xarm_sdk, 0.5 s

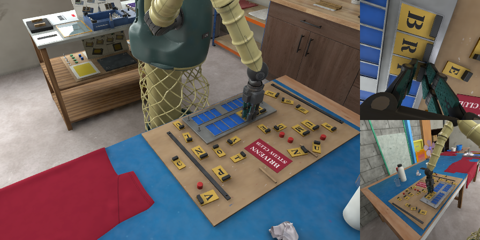R 644 -239 45, 0 0 -100, 95 -30 0, 21. Base. Camera 1056 -1213 845, -50 58 -64, 76 65 0
arm.set_servo_cartesian([643.7, -239.4, 44.7, 179.8, -0.1, 72.5])
arm.set_gripper_position(163)
base.move(0.0, 0.0, 0.0)

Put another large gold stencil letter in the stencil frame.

arm.set_servo_cartesian([651.9, -279.4, 71.0, 179.8, 0.1, 65.1])
arm.set_gripper_position(186)
base.move(0.1, 0.0, 0.0)
